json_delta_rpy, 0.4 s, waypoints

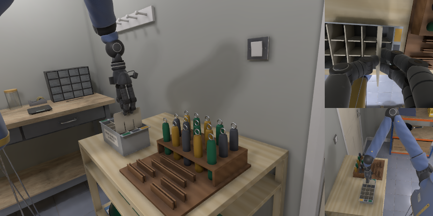R 564 -374 188, -1 -7 -100, -19 -98 8, 0, tips 0 -9 176, 15 10 178, -15 10 177. Base. Camera 67 -1084 432, 68 67 -28, 68 -73 -10

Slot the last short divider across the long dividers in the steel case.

{"arm": {"position": {"x": 0.4, "y": -0.1, "z": -48.8}, "rotation": {"roll": 0.0, "pitch": -0.1, "yaw": 0.0}, "thumb": {"thumb_x": 0.0, "thumb_y": 21.2, "thumb_z": -10.9}, "index": {"index_x": 0.0, "index_y": -16.6, "index_z": -7.6}, "middle": {"middle_x": 0.0, "middle_y": -16.3, "middle_z": -7.3}}, "base": {"forward": -0.1, "left": 0.0, "turn_left": 0.0}}
